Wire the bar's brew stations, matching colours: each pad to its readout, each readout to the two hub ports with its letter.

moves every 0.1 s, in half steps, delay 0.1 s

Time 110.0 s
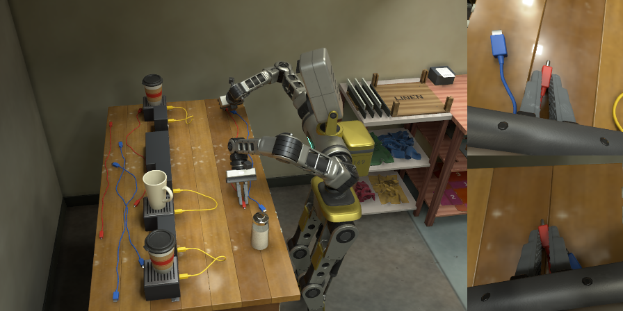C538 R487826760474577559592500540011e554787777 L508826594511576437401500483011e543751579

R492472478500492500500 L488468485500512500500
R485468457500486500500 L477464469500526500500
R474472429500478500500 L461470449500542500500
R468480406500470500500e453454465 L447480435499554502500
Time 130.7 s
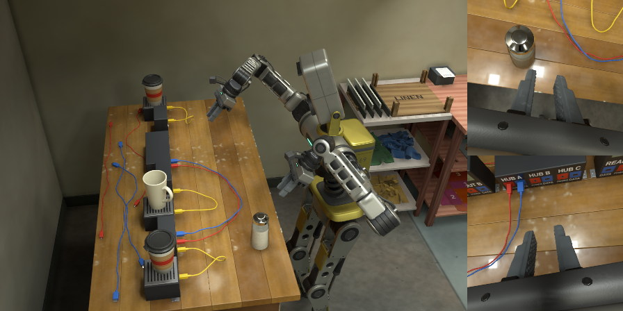C538 R473785669442579481470500595024e519764746 L542781558443582491485500599024e620778528

L503500499 B500500567
B500500571
B500500575
B500500578
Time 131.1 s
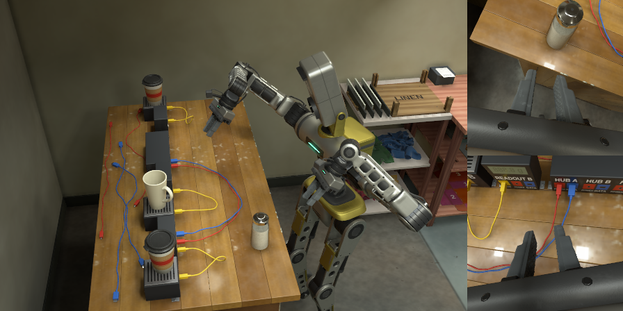C538 R473785640447579469450500587024e501764725 L565781547447582479464500593024e647779535

B500500579
B500500579
B500500578
B500500576
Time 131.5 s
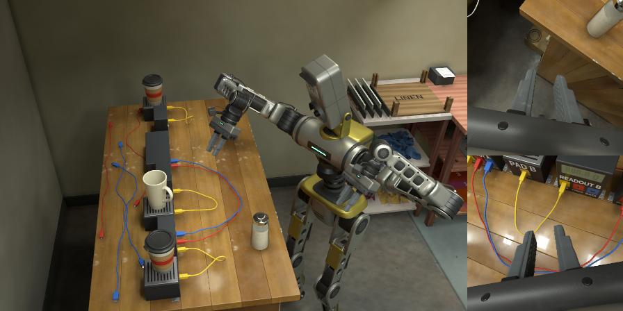C538 R480785609456579457431500572024e487764699 L592781541453582467443500582024e675779549

B500500573
B500500568
B500500562
B500500556
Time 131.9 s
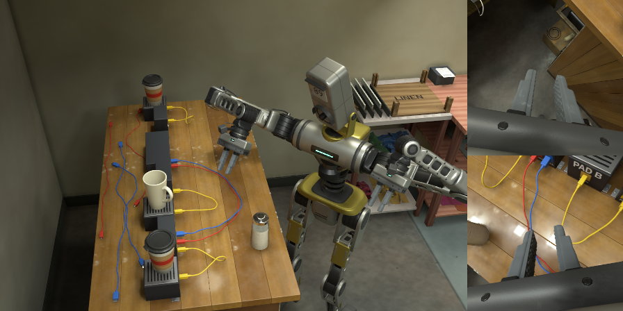C538 R493785585466579449417500556024e481764674 L617781542461582458427500568024e696779567

B500500549
L498500499 B500500541
R499500502 B500500532
B500500523
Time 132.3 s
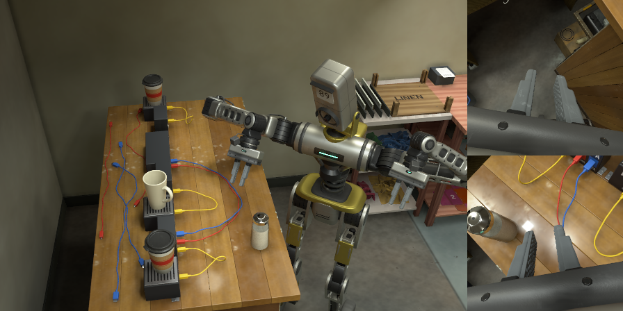C538 R503785571473579445410500544024e479764658 L631781545467582453418500558024e707779580

L497500501 B500500514
R499500502
hold
hold
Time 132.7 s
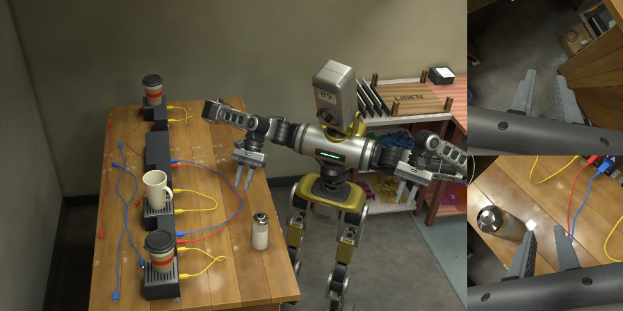C538 R505785569474579444409500542024e479765655 L633781545468582452417500556024e708778583

hold
hold
R497490508500502500500
R490480520503504499500
R466474535504508498500
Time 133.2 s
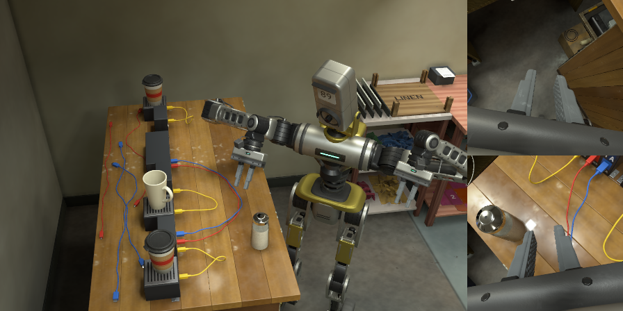C538 R504783570474579445410500543024e479764656 L634781545468582452417500556024e708778583

R438476545505512496500
R408488550505514496500
R389504547507516497500
R379518544507516497500
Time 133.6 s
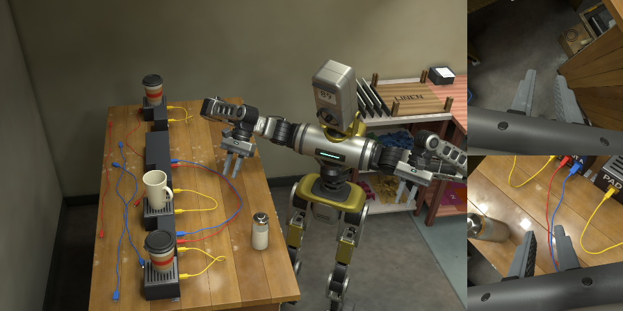C538 R489779580471582450414501551024e476770666 L634781545468582452417500556024e708778583

R378526538507516497500e490534546
R379530537507516497500
R380532535507516497500
R378538531505516496500
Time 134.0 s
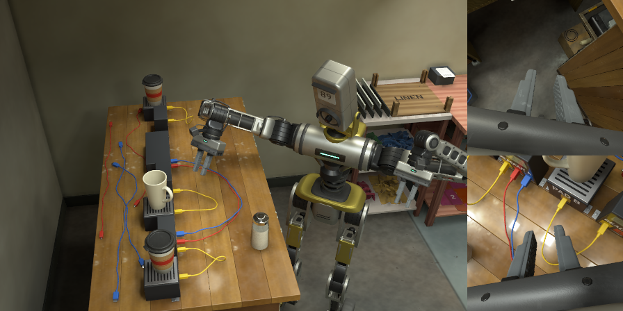C538 R462785589468585458421501561024e474777674 L634781545468582452417500556024e708778583

R378540527504516498500
R379544525505516496500
R381546523505516496500
R381550519505516496500e499498480
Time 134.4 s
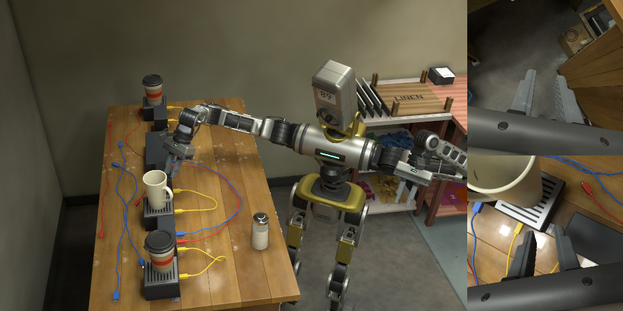C538 R435795595467588465429501570024e473781674 L634781545468582452417500556024e708778583

R385552516504516498500
R393550512504516498500
R405550508504514498500
R430538502503510499500
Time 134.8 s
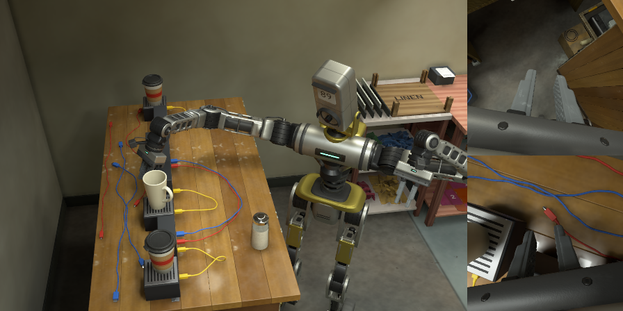C538 R410806599466590473438500578024e473780664 L634781545468582452417500556024e708778583

R456524498502506501500
R481510497500502500500
hold
hold
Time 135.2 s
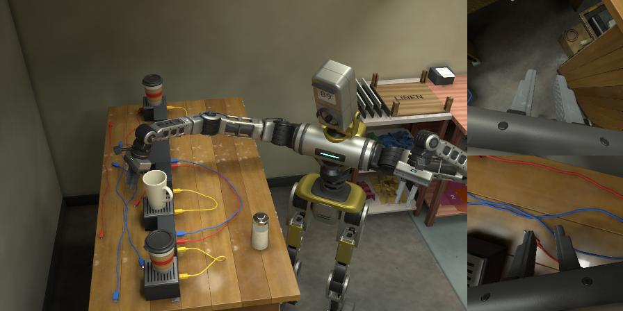C538 R402811600466591475440500580024e473780658 L634781545468582452417500556024e708778583

hold
hold
R498512496
R495526497500502500500
R492546495
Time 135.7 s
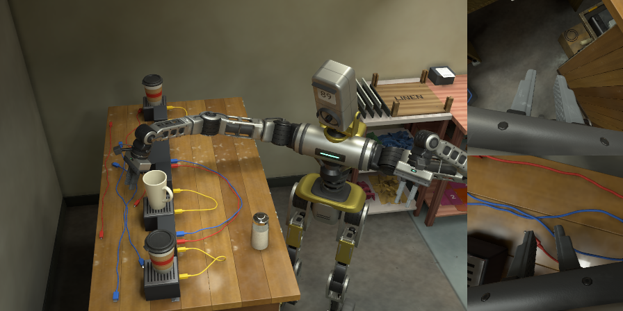C538 R402813599466591475441500580024e473781658 L634781545468582452417500556024e708778583

R492558495
R493556496
R495546497
R497530498
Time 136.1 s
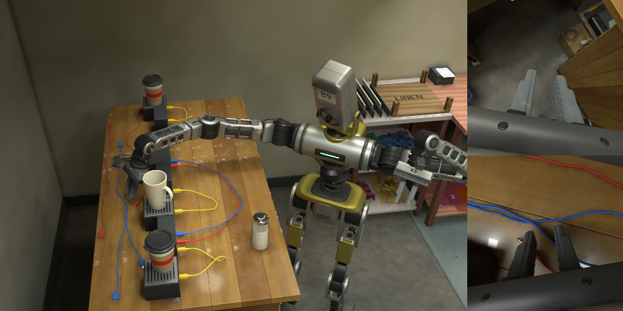C538 R400824598466591475441500581024e472786659 L634781545468582452417500556024e708778583

R500516500
R500506500
hold
hold
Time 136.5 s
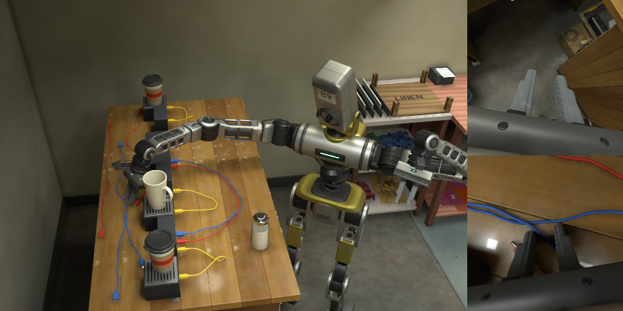C538 R400828598466591475441500581024e472787659 L634781545468582452417500556024e708778583

R500500500500500500482
hold
hold
hold
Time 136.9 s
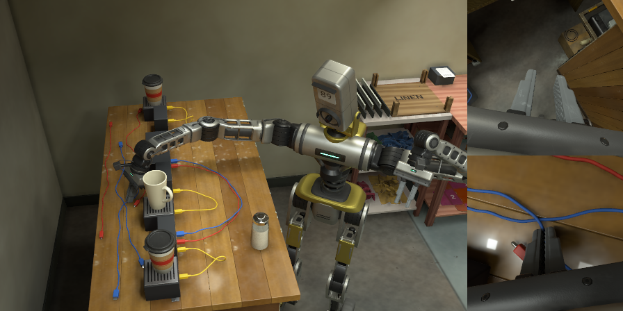C538 R400828598466591475441500581004e472787659 L634781545468582452417500556024e708778583

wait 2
R500494500
R500486500499500502500
R499472502496502502500
R498456506494504501500
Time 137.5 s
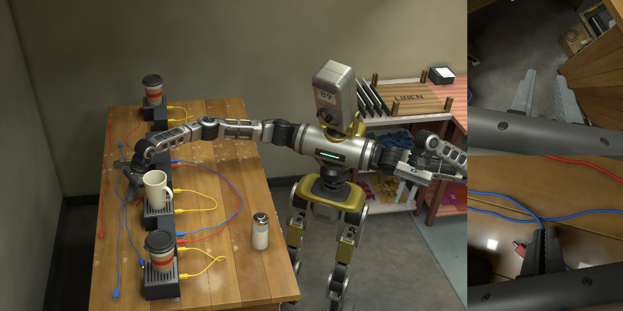C538 R400823598465590474442501581004e472786660 L634781545468582452417500556024e708778583

R499434509488508500500
R498418511481514497500
R497402515472520492500
R499392521464526489500
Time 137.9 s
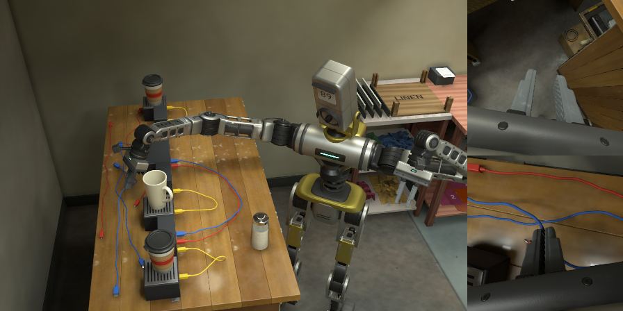C538 R399804601464586463453518586004e473781662 L634781545468582452417500556024e708778583

R500386522458532487500
R499382523455538485500
R499380523450538485500e509468527
R499380521448538488500
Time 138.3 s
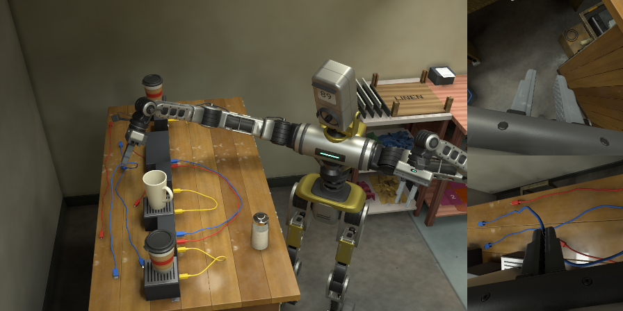C538 R399781605461575447477548585004e474775667 L634781545468582452417500556024e708778583

R493378522449538491500
R488378519448538495500
R486380517448538500500
R486380517448538503500
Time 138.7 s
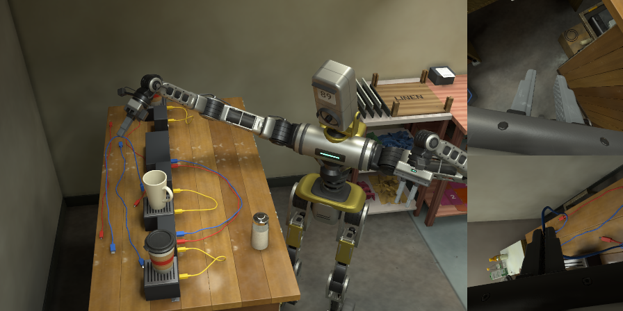C538 R397754610446553434501579562004e476771672 L634781545468582452417500556024e708778583

R488378519448538507500
R491378518449538513500
R495382518451536514500
R503384518455534514500
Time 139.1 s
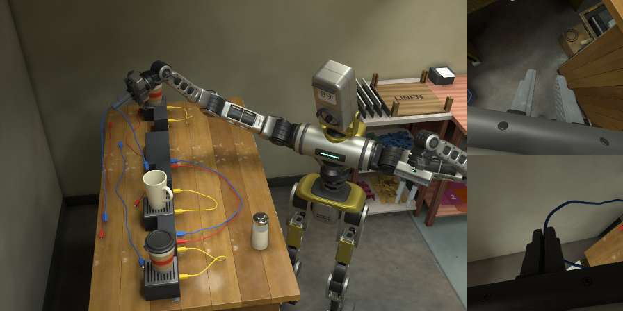C538 R395724615423519439507597522004e477768674 L634781545468582452417500556024e708778583

R515386517463530514500
R529390514471524512500e517462492
R544394514479516510500
R555400514488508507500
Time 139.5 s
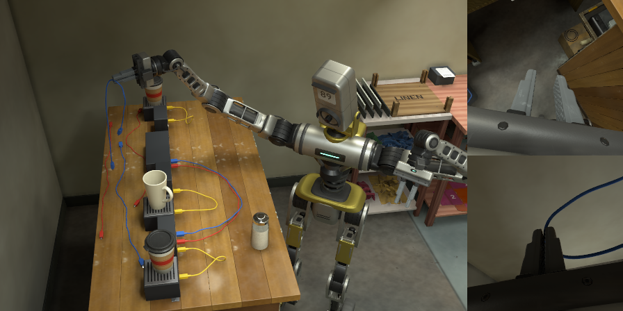C538 R403700618413501450500600501004e481760672 L634781545468582452417500556024e708778583

R571412508493502503500
R583426501497496501500
R592442490500486500500
R597460482502476501500
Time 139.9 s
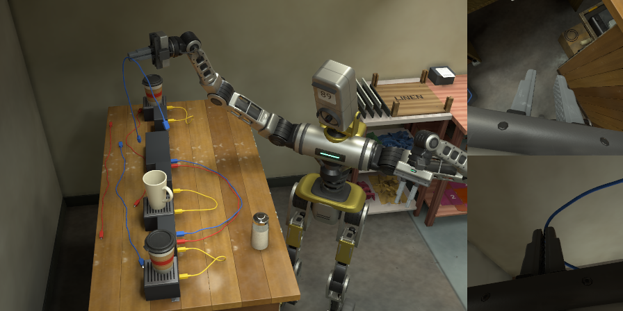C538 R422685617417500444500600500004e487751671 L634781545468582452417500556024e708778583

R600478474502466501500
R599490471500456500500
R594500468501446498500
R587510468501440498500
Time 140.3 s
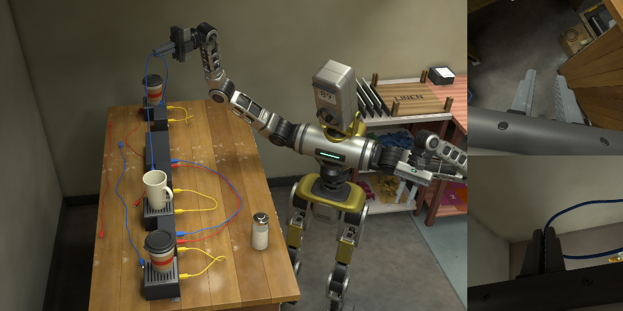C538 R443683611441500419500600500004e486752673 L634781545468582452417500556024e708778583

R577522469500436500500
R569530473500434500500
R561542475500434500500
R557552477500436500500
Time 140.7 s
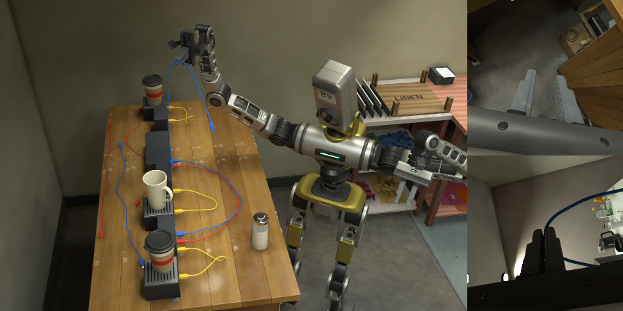C538 R457689606480500402500600500004e482759673 L634781545468582452417500556024e708778583

R551558480500438500500
R544558483501442498500
R536550485501450498500
R529538488500462500500
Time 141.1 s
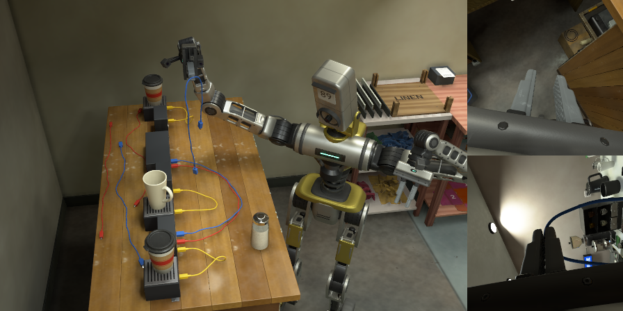C538 R467701602522500403500600500004e477767672 L633781545468582452417500556024e708778583

R520526491500474500500
R511516498500484500500
R504508500500492500500
hold
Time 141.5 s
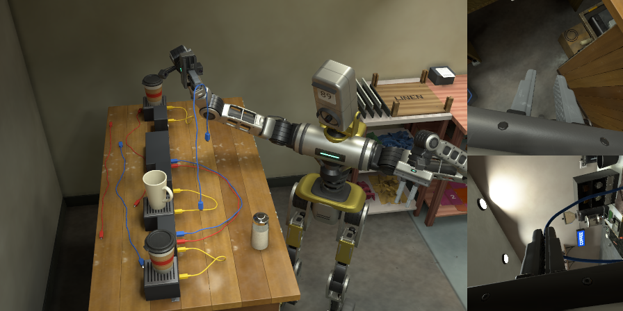C538 R470705601536500407500600500004e476770671 L634781545468582452417500556024e708778583

hold
R501500498
B500500496
B500500487
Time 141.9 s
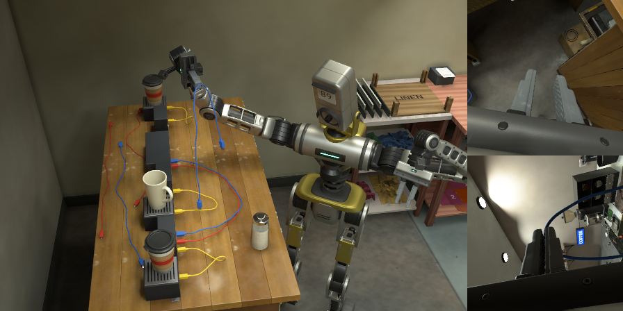C538 R470705602535500406500600500004e476770671 L633781545468582452417500556024e708778582

B500500477
R498500503 B500500468
L497500501 B500500460
B500500452
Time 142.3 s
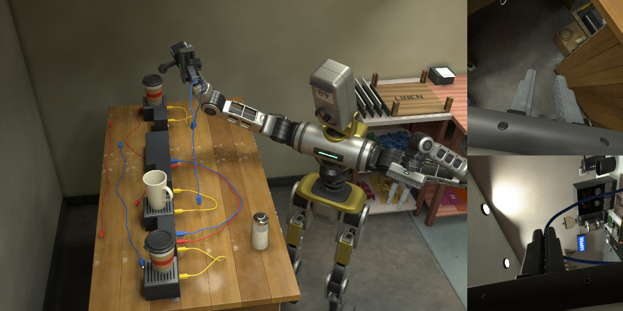C538 R466705614526500404500600500004e478770683 L623781543464582456423500564024e701778573

R499500502 B500500444
B500500437
B500500432
B500500428
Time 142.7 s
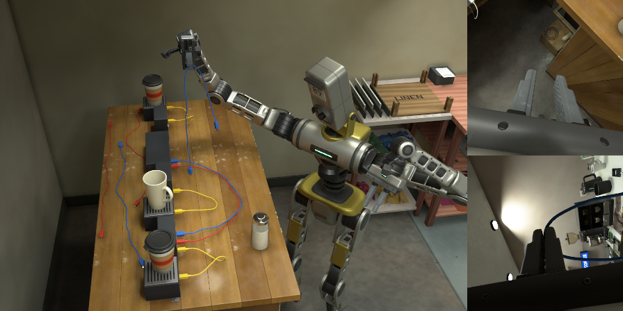C538 R460705641508500400500600500004e486770706 L601781541456582463436500577024e683778555

L500500500 B500500424
B500500421
B500500420
B500500421
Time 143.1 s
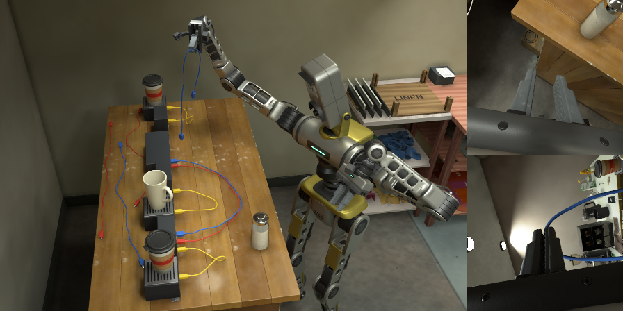C538 R461705679481500402500600500004e501770732 L570781545448582476459500591024e657778539

R502500501 L500500500 B500500423
B500500425
B500500428
B500500432
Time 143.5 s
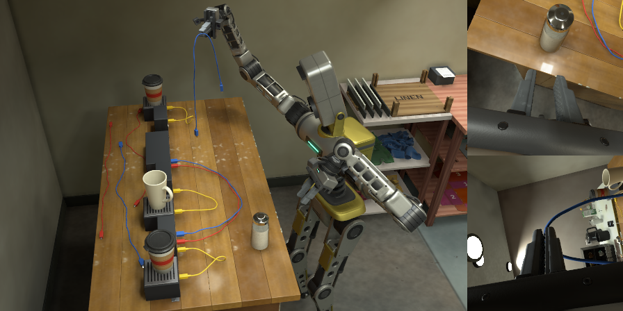C538 R469705707461500408500600500004e521770753 L548781554444582487478500598024e628778529

B500500438
R498498499 B500500445
B500500453
R499500497 B500500461
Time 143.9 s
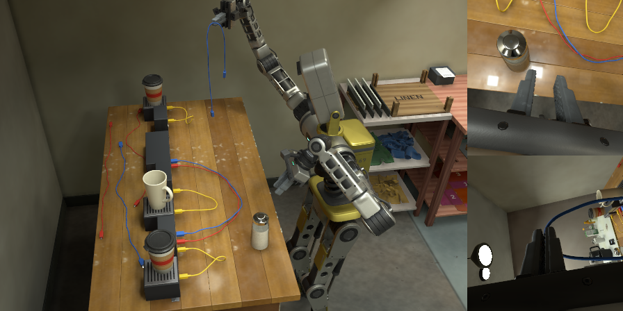C538 R481705731445500417500600500004e539770765 L530781566443582498497501600024e606778527

L501500498 B500500470
B500500479
R499500497 B500500489
R498500496 L501500498
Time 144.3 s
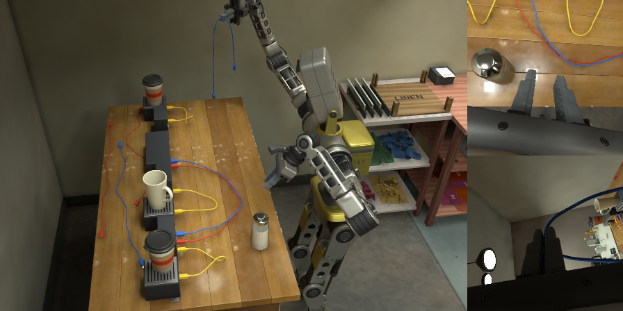C538 R485705738440500420500600500004e547770770 L525781570443582501503501600024e597778526

hold
hold
hold
hold
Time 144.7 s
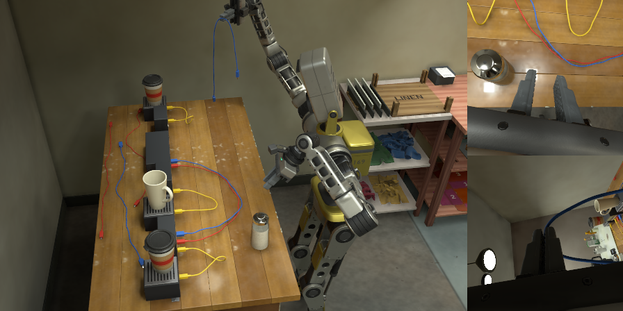C538 R485705737440500420500600500004e547770769 L526781569443582501502500600024e597778526

R498506492
R497516482
R497530467
R495542452
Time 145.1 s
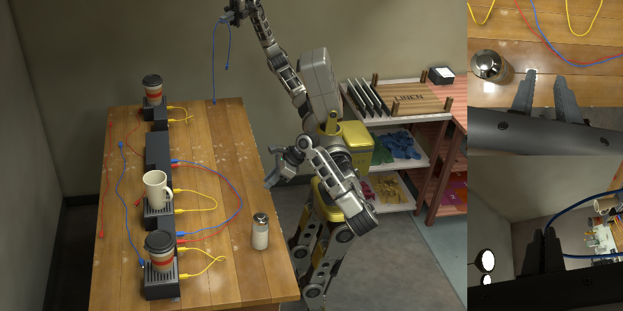C538 R484708733440500420500600500004e548774771 L526781569443582501502500600024e597778526

R492556435
R490566423500498500500
R491572418
R489576417
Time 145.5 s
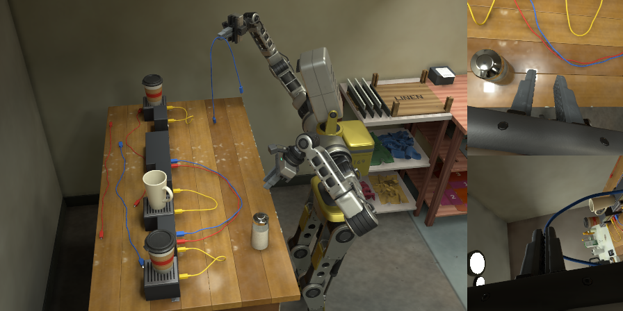C538 R482724715441500420500600500004e551783776 L526781569443582501502500600024e597778526

R489578417
R492578416
R494580417
R492582419
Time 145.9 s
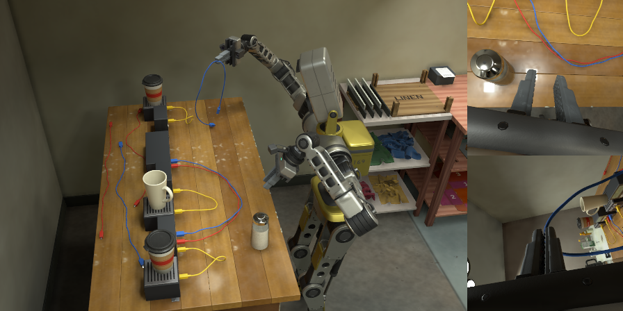C538 R480740698441500419500600500004e554788778 L526781569443582501502500600024e597778526

R491582418
R491580418
R491580418e478498490
R491582421501500498500e471494486
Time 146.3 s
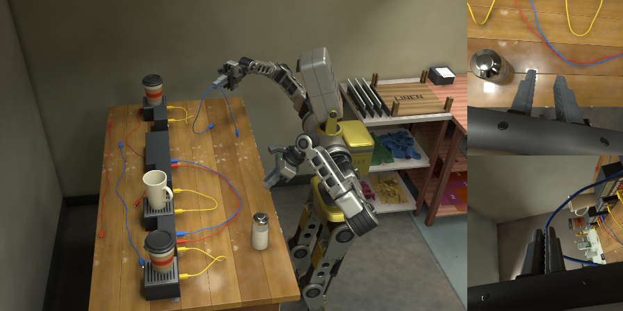C538 R478758680441500419500600500004e550789776 L526781569443582501502500600024e597778526

R492580419506498499500
R492580419513496499500
R491578421524496499500
R490574423536494499500e438482456
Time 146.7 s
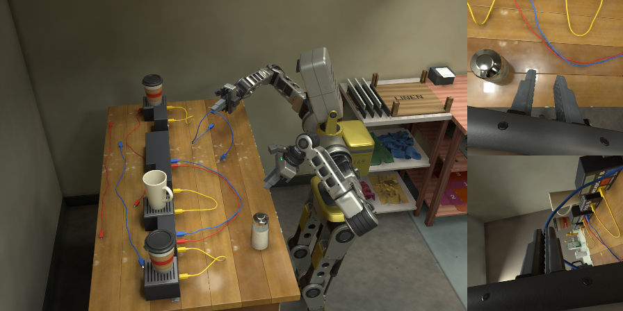C538 R477776662443509418500599510004e539788770 L526781570443582501502501600024e597778526

R491572425549492498500e437462443
R490570427556490498500
R492570428560488498500
R493570426564488501500
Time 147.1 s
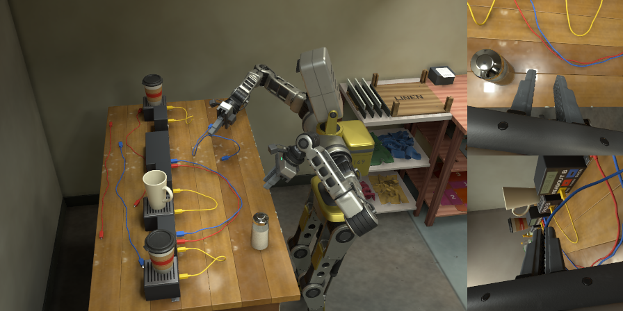C538 R475791646450542424499587549004e525780755 L526781570443582501502501600024e597778526

R493570426564490501500
R493570426563490502500
R494570427562488504500e464456367
R495566430558488506500
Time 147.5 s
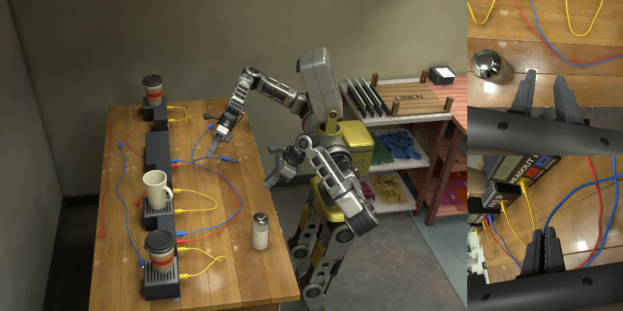C538 R473807630454573448492554584004e514770728 L526781569443582501502501600024e597778526

R495558437552490507500
R495552445546492506500
R495544452537492505500
R497536460530494505500
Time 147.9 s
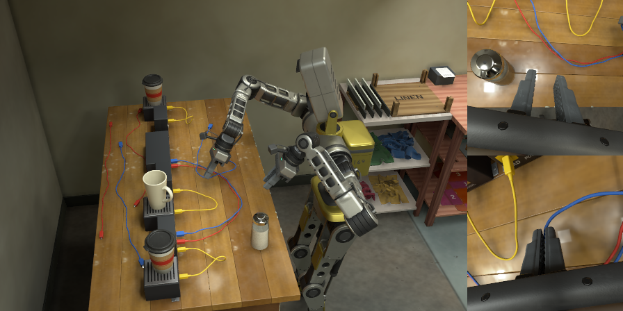C538 R472819617454585474484521596004e512768702 L526781569443582501502501600024e597778526

R498526473523496505500
R500518478517496504500
R500514486511498502500
R498508492506498502500
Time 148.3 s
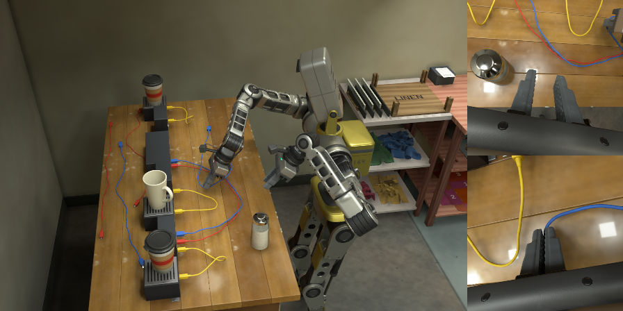C538 R471824612452586485481506598004e514769690 L526781569443582501502501600024e597778526

hold
R500500500502500501500
hold
R501500498
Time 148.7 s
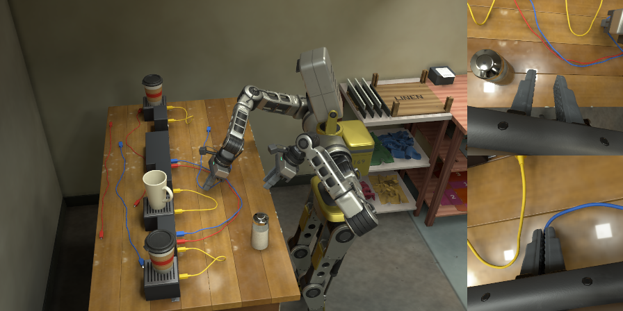C538 R471824612452586486480505598004e514770689 L526781569443582501502500600024e597778526

R500500500498500499523
R500500500
R500500500500500500500
hold
